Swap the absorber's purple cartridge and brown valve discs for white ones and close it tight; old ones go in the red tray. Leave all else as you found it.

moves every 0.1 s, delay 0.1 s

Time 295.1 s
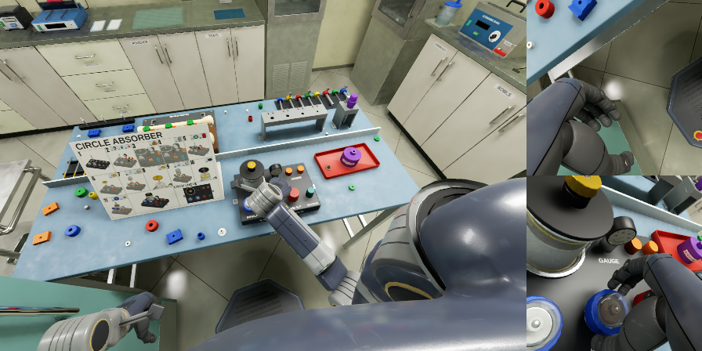C556 R509668332499600500559500580058t516510624i524583625m506583625r490540566l479539559e544634257 L429663240514588455527453416040t515481624i521426625m504426626r488425622l473423609e439602164 E482556

R500499499499542499500t499505500i499495500m500495500
R500499499499519499500
R502500499499504500500t500505500i500495500m500495500
R502500499499499501500t500504500i500501500m500501500
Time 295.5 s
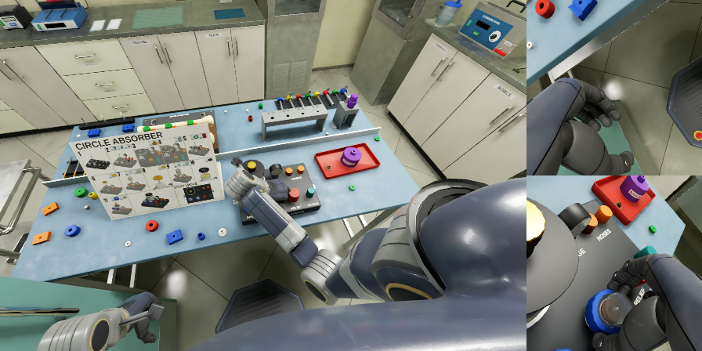C556 R509668332501600501590499544051t515514624i524580625m506580625r490540566l479539559e536633263 L429663240514588455527453416040t515481624i521426625m504426626r488425622l473423609e439602163 E482556

R501500499499486500500t500503500i500499500m500499500r500500499
R501500499500465500500t500508499i499496500m500496499r500500497l500500498
R501500499500450500500t500512498i499493499m500493498
R501499499500445500500t500512498r500500497l501500497
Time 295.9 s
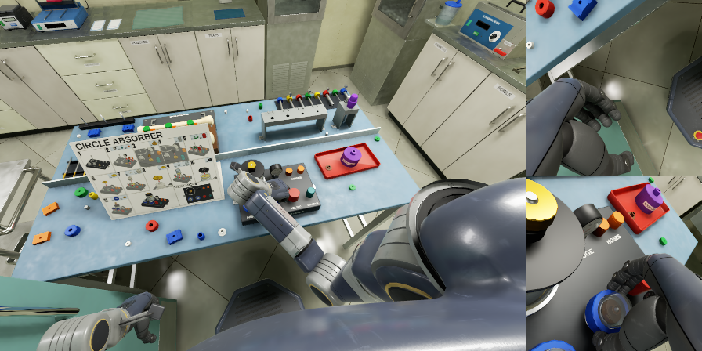C556 R509668332500600500570500572049t516515624i523579625m506580625r490540565l479539558e546634256 L429663240514588455527453416040t515481624i521426625m504426626r488425622l473423609e439602164 E482556

R502499499500446501500t500513498i500493499m500492499r500500497
R501498499500449501500r500500497l501501498
R501498499500452500500t499513498r500500497l500500498e521495481
R501498499501455501500r500500497l500500498
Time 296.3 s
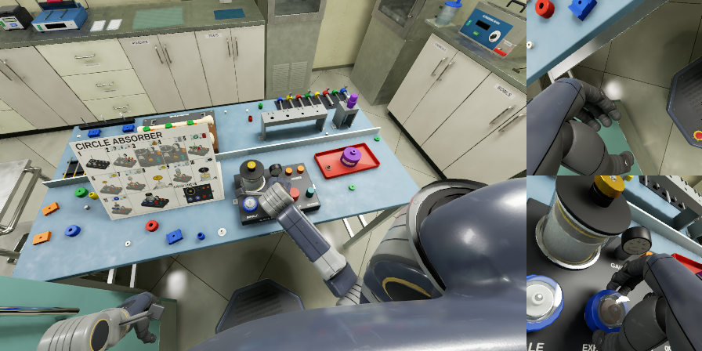C556 R509668332500600499499501600048t516516624i524578625m506579625r490540561l479540555e557632245 L429663240514588455527453416040t515481624i521426625m504426626r488425622l473423609e439602164 E482556

R501498499501457501500
R501498500500458501500r500501497l500501498
R501498500500458500500
R501498500500457501500
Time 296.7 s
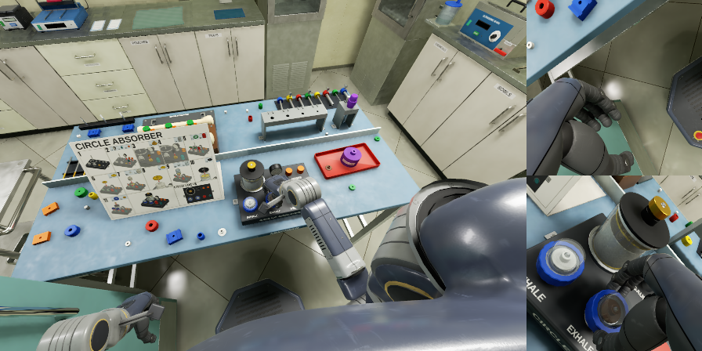C556 R509668332501600499439501579048t516516624i524578625m506579625r490540558l479540553e555633245 L429663240514588455527453416040t515481624i521426625m504426626r488425622l473423609e439602164 E482556

R501498500500454501500t498513498r499501499l500501499
R500498500500453501500
R500497500500467501500
R500497500500486501500m501492498r500502499
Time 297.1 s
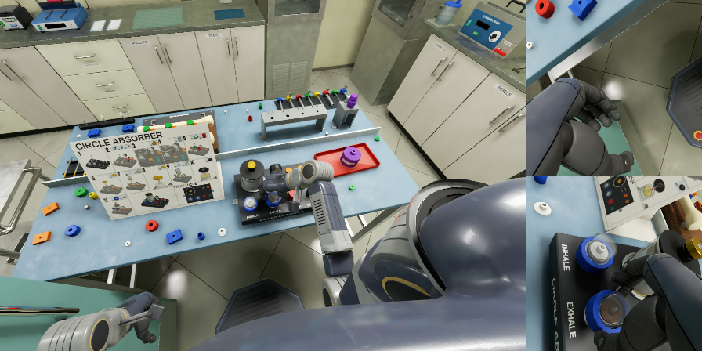C556 R509667332500600500403500526048t514516624i524578625m506579625r490541557l478542552e541634256 L429663240514588455527453416040t515481624i521426625m504426626r488425622l473423609e439602164 E482556

R500498500
hold
hold
Rt502513499i499494500l500500499
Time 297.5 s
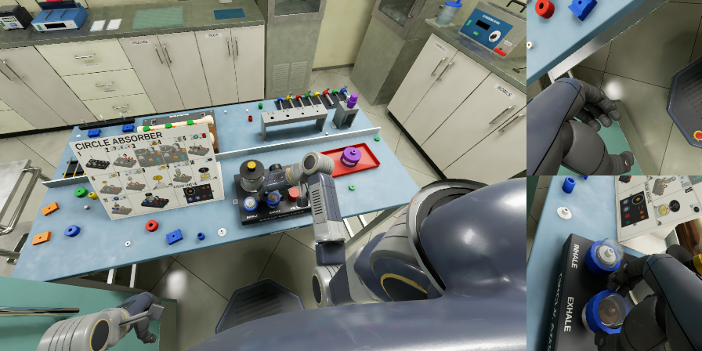C556 R509666332500600500402500520048t514516624i524578625m507579625r490543556l478542551e540634257 L429663240514588455527453416040t515481624i521426625m504426626r488425622l473423609e439602164 E482556

hold
R500493499
R500485499
R501479499
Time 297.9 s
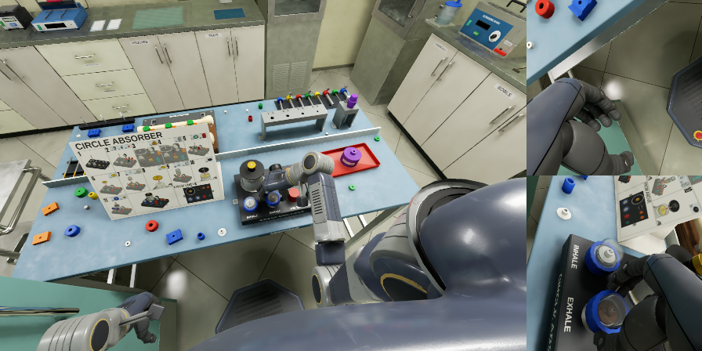C556 R509665332500600500402500520048t515515625i524578626m507579625r490543556l478542551e540634258 L429663240514588455527453416040t515481624i521426625m504426626r488425622l473423609e439602164 E482556

R500476499
R491476498
R480479498
R466484496
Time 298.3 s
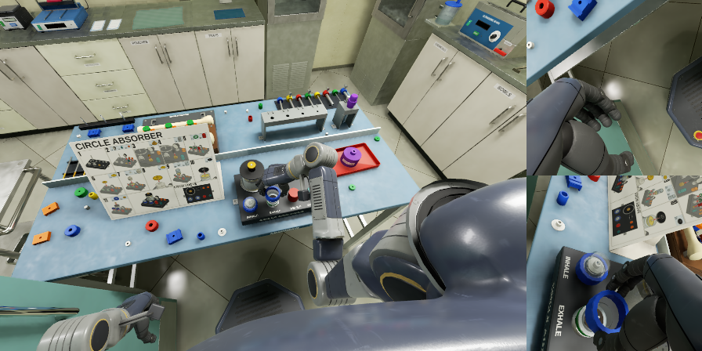C556 R506655332500600500402500520048t515515625i524578626m507579625r490543556l478542551e537634261 L429663240514588455527453416040t515481624i521426625m504426626r488425622l473423609e439602164 E482556

R454487494
R448493494
R447500494
R449509493500501500500e487498501
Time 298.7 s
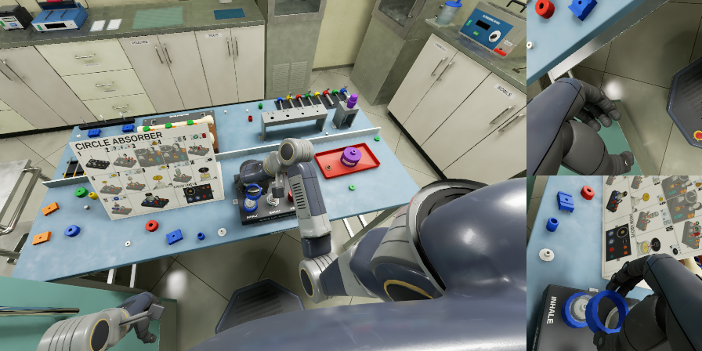C556 R486651330500600500402500520048t515515625i524578626m507579625r490543556l478542551e533633264 L429663240514588455527453416040t515481624i521426625m504426626r488425622l473423609e439602164 E482556

R451517494
R457528495
R465538496
R477542497
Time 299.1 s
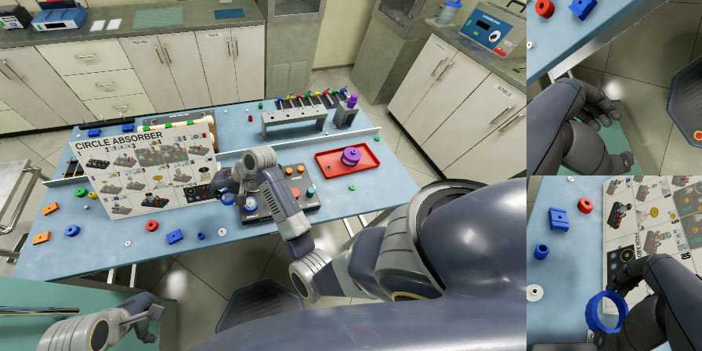C556 R466660328501600500402501521048t515515625i524578626m507579625r490543556l478542551e529632264 L429663240514588455527453416040t515481624i521426625m504426626r488425622l473423609e439602164 E482556

R487542498
R495537498
R499529499
R501519499
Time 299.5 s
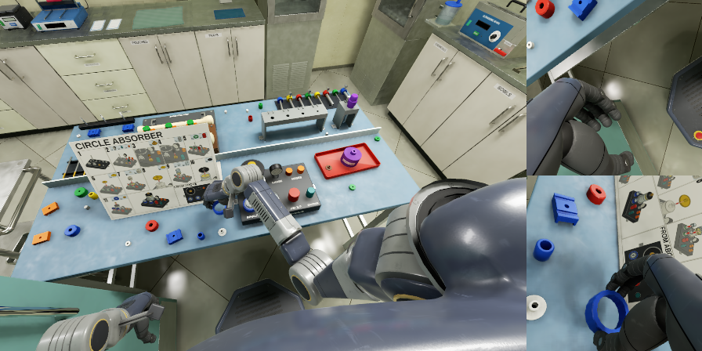C556 R459677327501600500402501521048t515515625i524578626m507579625r490543556l478542551e530632263 L429663240514588455527453416040t515481624i521426625m504426626r488425622l473423609e439602164 E482556

R502511499t502512498i499495499m500494499
R502505500t501505500i499498500m500498500
R501501500500501500500t500499500i500501500m500501500
R502501499500501500500t499498500i500502500m500502500
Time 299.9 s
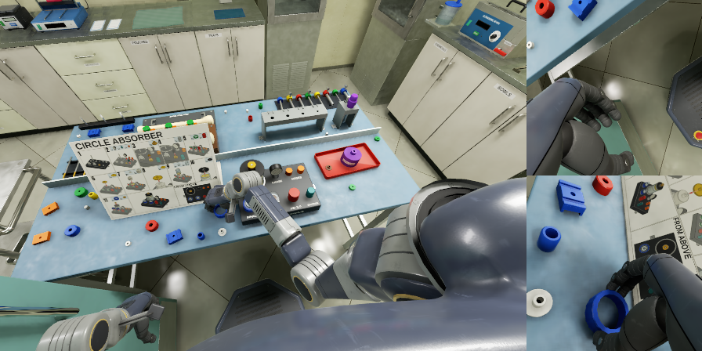C556 R459681328500600500402500521049t516514625i524578626m506579625r490543556l478542551e530632263 L429663240514588455527453416040t515481624i521426625m504426626r488425622l473423609e439602164 E482556

R502501499t499497500i500503500m500503500
R501500500t500496500i500504500m500504500
Rt500497500i500504500m500502500r500499501l500500501
Ri500502500r500498504l500499503
